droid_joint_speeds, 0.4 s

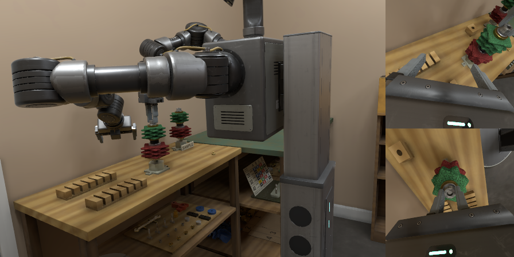R joints 116 2 -111 91 -69 26 98, 520 -34 225, 0 0 -100, -98 18 0, 26. L joints 93 53 -104 129 -30 -26 -76, 530 155 189, 55 -57 -62, -72 -69 0, 110. Torso joints 720. Base. Camera -313 910 418, 55 -82 -19, -84 -55 -6

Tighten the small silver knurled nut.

[-0.07, 0.02, 0.12, -0.03, -0.14, -0.06, 2.15, 0.81, 0.01, 0.00, 0.00, 0.00, -0.01, 0.00, 0.01, 0.00, -0.002, 0.000, 0.000, 0.000]
